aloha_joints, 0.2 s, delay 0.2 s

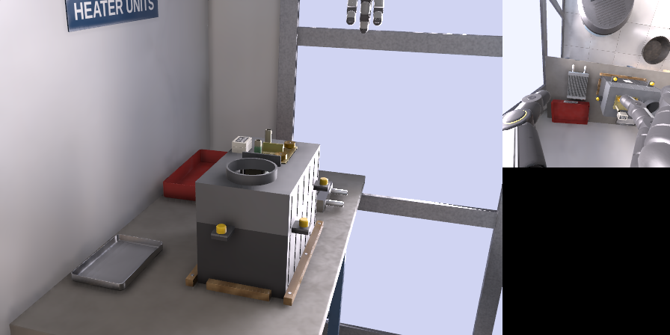R joints 61 19 23 107 -9 56 -103, 498 -399 533, -1 1 -100, 36 93 0, 128, tips 0 -78 176, 30 125 157, 0 74 178, -30 125 157. Torso joints 657. Base. Camera 992 924 651, -15 -92 -35, -99 15 2
[1.073, 0.332, 0.405, 1.872, -0.154, 0.982, -1.800, 0.84, 0.000, -0.078, 0.176, 0.030, 0.125, 0.157, 0.000, 0.074, 0.178, -0.030, 0.125, 0.157, 0.657, 0.000, 0.000, 0.000]

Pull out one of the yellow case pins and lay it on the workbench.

[0.980, 0.348, 0.315, 1.896, -0.104, 0.932, -1.349, 0.67, 0.000, -0.067, 0.176, 0.030, 0.124, 0.157, 0.000, 0.057, 0.178, -0.030, 0.124, 0.157, 0.657, 0.000, 0.000, 0.000]
